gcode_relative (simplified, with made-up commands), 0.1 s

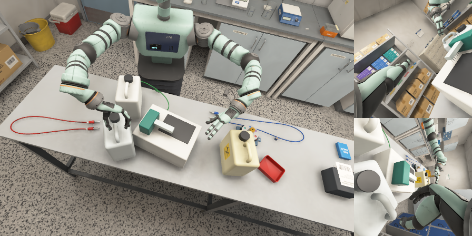R 677 -149 246, 49 11 -87, -23 97 0, 44, tips 13 11 104, 20 68 105, 5 68 105. L 668 230 228, 33 -32 -89, -67 59 -46, 25, tips 47 -87 62, 23 -121 81, 4 -129 86. Base. Camera 1003 6 853, -52 10 -85, 1 99 11

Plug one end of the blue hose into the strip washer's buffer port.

T1 G91 G1 X-0.2 Y-7.3 Z-9.0 A0.0 B0.0 C0.4 S44.1
T2 G91 G1 X-0.1 Y-0.4 Z0.1 A0.0 B0.0 C0.0 S25.2
